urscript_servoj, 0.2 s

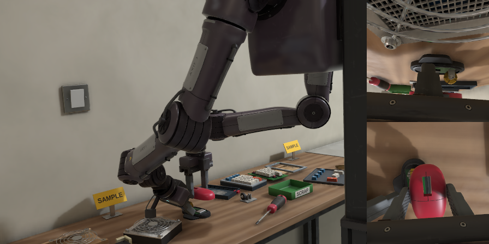R joints 3 -2 -24 84 5 -87 24, 436 -67 68, 0 0 -100, -9 -100 0, 57. L joints 19 14 -32 56 -64 -17 162, 416 4 29, -8 -69 -72, 99 -14 3, 0. Torso joints 915. Base. Camera -311 905 459, 62 -77 -13, -78 -62 -7
servoj([0.0478, -0.0301, -0.4150, 1.4619, 0.0885, -1.5150, 0.4204]) # right
rq_move(123) # right
servoj([0.3385, 0.2413, -0.5663, 0.9734, -1.1209, -0.2894, 2.8296]) # left
rq_move(255) # left
set_torso([0.915])
set_base([0.000, 0.000, 0.0000])

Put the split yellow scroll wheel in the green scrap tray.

servoj([-0.0292, 0.0042, -0.3138, 1.5655, 0.0526, -1.5353, 0.3550]) # right
rq_move(137) # right
servoj([0.3538, 0.2629, -0.6212, 1.0943, -1.1271, -0.3862, 2.8107]) # left
rq_move(248) # left
set_base([0.000, 0.000, 0.0002])
